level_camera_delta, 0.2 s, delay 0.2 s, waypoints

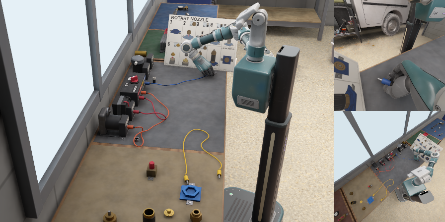R 270 1112 2281, 42 85 30, 52 4 -85, 6, tips 15 32 125, 15 62 126, 7 44 74, -10 40 66, -21 39 59. Base. Camera 1128, 0 52 86, 100 0 0

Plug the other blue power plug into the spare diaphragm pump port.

R500501500500500500494t502522492i504478492m500500497r500500497l500500497 B500500500
